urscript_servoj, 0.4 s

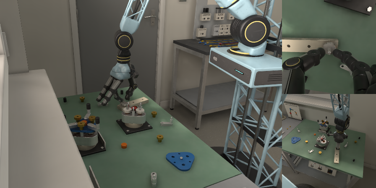R joints 12 39 4 119 -6 22 -28, 615 -89 62, 0 0 -100, 91 41 0, 16, tips 0 -21 176, 30 125 157, 0 19 178, -30 119 162. Torso joints 480. Base. Camera 792 1020 562, -21 -89 -40, -98 22 2
servoj([0.2127, 0.6837, 0.0655, 2.0719, -0.1092, 0.3897, -0.4858])
rq_move(228)
set_thumb([0.000, -0.021, 0.176])
set_index([0.030, 0.125, 0.157])
set_middle([0.000, 0.019, 0.178])
set_ring([-0.030, 0.119, 0.162])
set_torso([0.480])
set_base([0.000, 0.000, 0.0000])

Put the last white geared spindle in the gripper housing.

servoj([0.2109, 0.6914, 0.0637, 2.0717, -0.1104, 0.3802, -0.4843])
set_ring([-0.030, 0.124, 0.156])
